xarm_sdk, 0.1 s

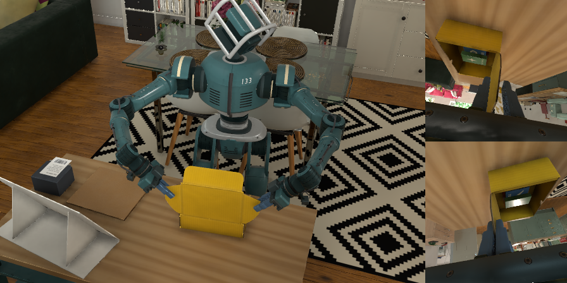R 590 -142 164, 2 70 -71, -100 3 0, 2. L 599 165 170, -1 -72 -70, 100 -4 3, 22. Base. Camera 1765 191 1252, -81 -13 -58, -17 99 1
right.set_servo_cartesian([589.5, -141.6, 164.0, -179.9, 44.8, -91.4])
right.set_gripper_position(18)
left.set_servo_cartesian([598.9, 164.6, 170.4, 177.5, 45.7, 86.0])
left.set_gripper_position(168)
base.move(0.0, 0.0, 0.0)

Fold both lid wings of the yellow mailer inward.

right.set_servo_cartesian([589.5, -141.9, 164.1, -179.8, 44.6, -91.3])
right.set_gripper_position(0)
left.set_servo_cartesian([598.7, 160.9, 166.7, 177.4, 45.7, 86.1])
left.set_gripper_position(0)
base.move(0.0, 0.1, 0.0)
